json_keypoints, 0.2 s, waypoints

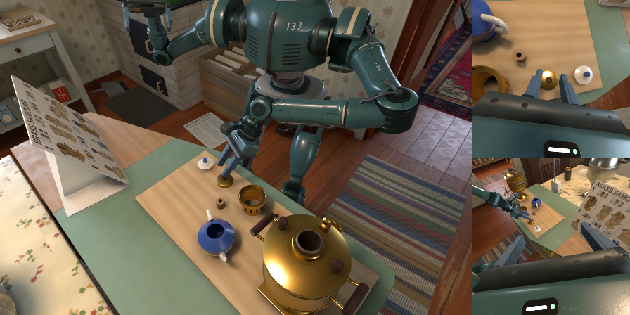R 286 -346 362, 72 52 -46, 63 -77 13, 110. L 475 6 78, 46 -37 -81, -63 -78 0, 34. Base. Camera 930 323 672, -60 -36 -71, -47 88 -4
{"right": {"points": [199.6, -408.1, 417.8, 245.4, -296.4, 354.2, 327.1, -396.2, 370.5]}, "left": {"points": [419.9, 50.5, 175.5, 457.9, -14.8, 78.4, 491.6, 27.0, 78.4]}, "base": [0.0, 0.0, 0.000]}

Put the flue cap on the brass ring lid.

{"left": {"points": [420.2, 51.3, 161.5, 458.2, -13.8, 64.4, 492.0, 27.9, 64.4]}}
